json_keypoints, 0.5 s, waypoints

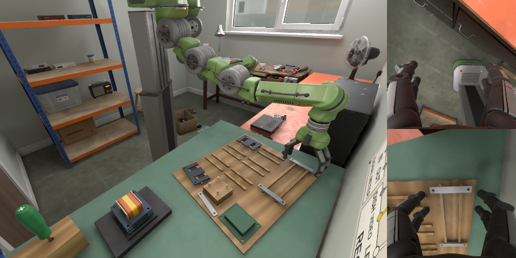R 626 -471 909, 0 0 -100, 75 -66 0, 100, tips 18 -58 147, 18 58 148, -18 58 148, -18 -56 147. L 450 251 846, 0 0 -100, 0 -100 0, 126, tips 18 74 147, 18 -74 147, -18 -74 147, -18 74 147. Base. Camera 349 -1036 1378, -19 82 -54, 98 21 -3
{"right": {"points": [626.6, -470.6, 1028.5, 581.2, -430.8, 908.6, 671.2, -510.5, 908.4], "thumb": [18.4, -58.4, 147.3], "index": [18.4, 57.9, 147.8], "middle": [-18.4, 58.1, 147.8], "ring": [-18.4, -56.1, 147.5]}, "left": {"points": [449.6, 250.6, 965.8, 449.4, 177.8, 845.7, 449.6, 323.9, 846.0], "thumb": [18.4, 74.0, 146.6], "index": [18.4, -74.1, 146.5], "middle": [-18.4, -74.1, 146.5], "ring": [-18.4, 74.1, 146.5]}, "base": [0.0, 0.0, 0.000]}

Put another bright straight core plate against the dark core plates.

{"right": {"points": [626.4, -469.8, 1001.9, 579.7, -428.8, 882.1, 672.4, -510.9, 881.8], "thumb": [18.4, -59.7, 146.5], "index": [18.4, 60.2, 146.9], "middle": [-18.4, 60.4, 146.9], "ring": [-18.4, -59.8, 146.5]}, "left": {"points": [449.5, 250.6, 965.9, 449.3, 177.8, 845.8, 449.4, 323.9, 846.0]}, "base": [0.1, 0.0, 0.000]}
